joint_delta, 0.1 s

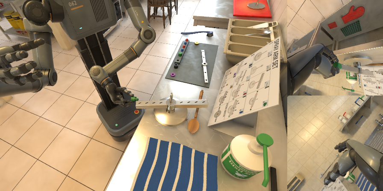R joints 15 23 32 107 -88 58 -143, 547 -280 1349, 30 95 11, 93 -32 18, 96, tips 17 -13 122, 29 106 123, 6 107 125, -18 107 121. L joints 43 10 -92 88 -17 -97 -35, 491 -47 931, 85 51 8, -31 39 87, 15, tips 14 -30 123, 25 -63 125, 6 -61 124, -14 -43 56. Torso joints 746. Base. Camera 955 -241 1529, -56 32 -76, 59 81 -9

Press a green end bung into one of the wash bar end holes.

Rt500500500 L500500500499500500500486t502492498i499505498m500504498r500500500 B500500500
